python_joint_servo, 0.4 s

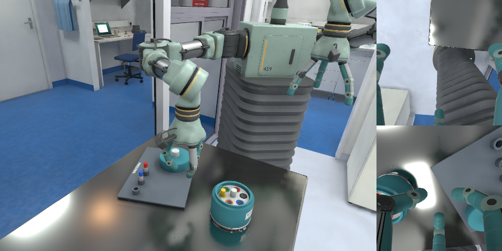R joints 86 57 -85 79 -128 111 -28, 536 -425 122, -1 2 -100, -97 -24 1, 40, tips 0 -28 146, 24 14 147, -24 14 146. L joints 110 6 -85 88 -112 121 -48, 450 -44 308, 0 0 -100, 0 -100 0, 142, tips 0 82 147, 71 -41 147, -71 -41 147. Torso joints 424. Base. Camera 1069 -500 517, -88 13 -45, 12 99 5
right.servo_j([1.493, 0.989, -1.480, 1.384, -2.229, 1.938, -0.482])
right.gripper.move(0.040)
right.move_thumb(0.000, -0.028, 0.146)
right.move_index(0.024, 0.014, 0.147)
right.move_middle(-0.024, 0.014, 0.146)
left.servo_j([1.912, 0.112, -1.479, 1.528, -1.962, 2.113, -0.840])
left.gripper.move(0.142)
left.move_thumb(0.000, 0.082, 0.147)
left.move_index(0.071, -0.041, 0.147)
left.move_middle(-0.071, -0.041, 0.147)
torso.move(0.424)
base.move(0.000, 0.000, 0.000)

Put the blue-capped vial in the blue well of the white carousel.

right.servo_j([1.475, 1.196, -1.494, 1.422, -2.205, 1.892, -0.627])
right.move_index(0.025, 0.014, 0.147)
right.move_middle(-0.025, 0.014, 0.146)
left.servo_j([1.911, 0.113, -1.480, 1.528, -1.962, 2.113, -0.841])
